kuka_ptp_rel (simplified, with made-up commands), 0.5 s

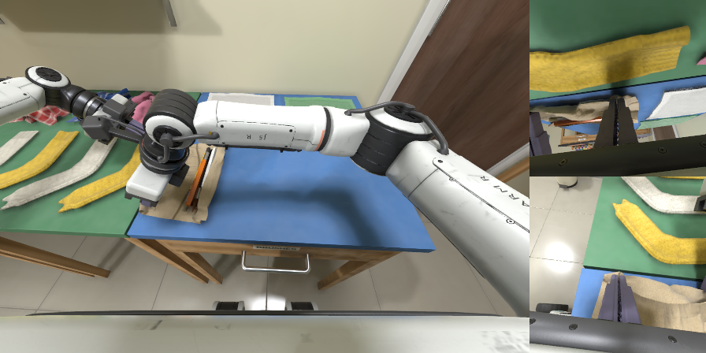R joints 83 -8 -84 86 -101 63 8, 361 266 824, 2 56 -83, 100 -7 -2, 2. L joints 88 55 -96 62 143 -82 87, 532 271 828, -3 -76 -65, 100 -5 0, 3. Torso joints 219. Base. Head 0 52. Camera 145 0 1181, 62 0 -78, 0 -100 0

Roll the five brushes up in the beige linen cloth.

R: PTP_REL {A1 -0.34, A2 -0.02, A3 -0.35, A4 1.40, A5 -1.45, A6 -0.95, A7 1.64}
R: GRIP(39.9)
L: PTP_REL {A1 -0.31, A2 -1.93, A3 0.31, A4 -3.76, A5 0.35, A6 -1.70, A7 -0.84}
L: GRIP(36.4)
